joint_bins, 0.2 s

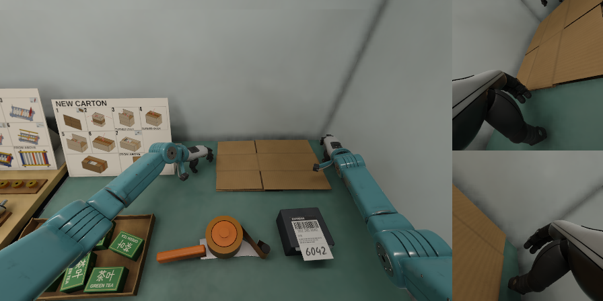R joints 44 20 -10 48 0 -18 17, 715 -419 46, 47 -20 -86, 86 -11 50, 60, tips 15 10 125, 21 84 126, 4 85 125. L joints 54 12 -43 52 55 -39 -34, 661 97 22, 22 -6 -97, -68 70 -20, 60, tips 14 -9 124, 21 -84 125, 4 -84 125. Torso joints 293. Base. Head 0 44. Camera 155 0 592, 72 0 -69, 0 -100 0

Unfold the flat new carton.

134 123 130 109 122 140 128 158 128 128 128 128 128 128 128 128 128 130 122 129 111 136 134 114 158 128 128 128 128 128 128 128 128 128 128 128 128 128 128 128
